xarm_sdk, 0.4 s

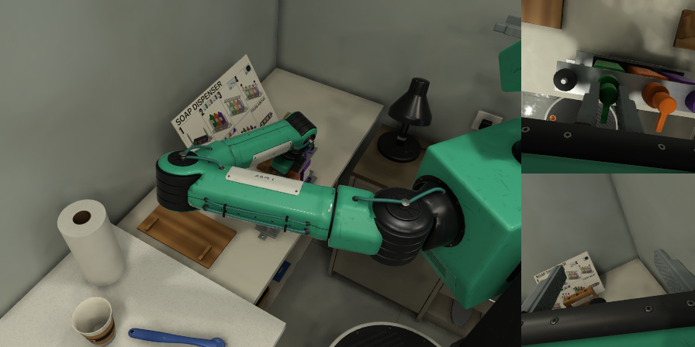R 500 -387 531, 89 46 -7, 43 -87 -22, 110. L 502 263 187, 17 13 -98, 59 -81 0, 21. Base. Camera -261 656 1136, 62 -27 -74, -39 -92 1
right.set_servo_cartesian([500.2, -386.9, 530.6, -108.3, -76.8, -44.9])
right.set_gripper_position(850)
left.set_servo_cartesian([501.6, 263.2, 186.9, -179.9, -12.1, 36.3])
left.set_gripper_position(161)
base.move(0.0, 0.0, 0.0)

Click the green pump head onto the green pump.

right.set_servo_cartesian([499.3, -386.9, 531.1, -107.8, -76.8, -45.4])
left.set_servo_cartesian([500.7, 263.3, 186.2, -179.9, -12.4, 36.3])
left.set_gripper_position(262)
